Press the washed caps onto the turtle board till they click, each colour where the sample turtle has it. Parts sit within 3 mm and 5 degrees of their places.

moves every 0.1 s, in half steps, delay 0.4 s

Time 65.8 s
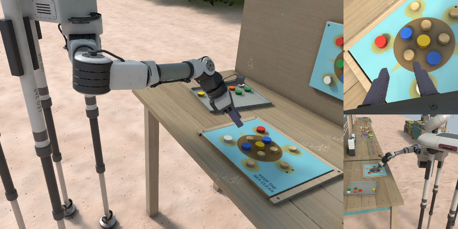C529 R556625466561579497495500400042e452565411

R466500616502476502500
R467504614500476502500
R467506614500478500500
R466508616500478500500e569504545
R467510614500478502500e570504550
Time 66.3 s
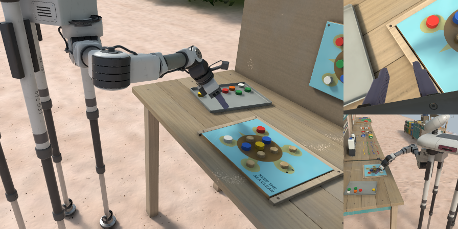C529 R549624493560579508513500401042e461564415

R467512614500480502500e574508561
R467516612502482500500e571518564
R468520606502484500500e567516567
R470522596500488500500e562518569
R479524571500492500500
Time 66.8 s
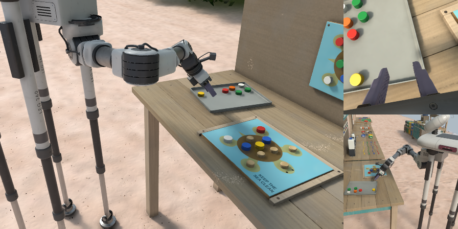C529 R540627526556580520534500406042e482566429

R485522546
R494516521
hold
R500500500
hold
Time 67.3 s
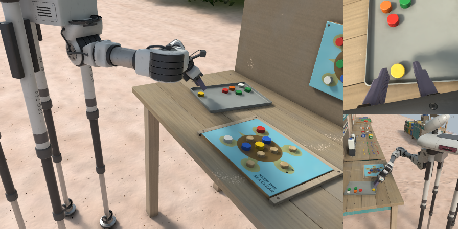C529 R533632547554580526543500410042e496571444

R500500500
R507508503
R513518505
R513528505
R509532504
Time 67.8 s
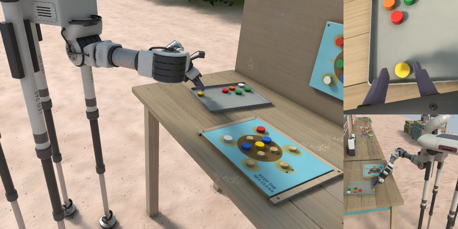C529 R533633548554580526543500410042e496571445

R504530503
R502522500
R500512500
hold
hold
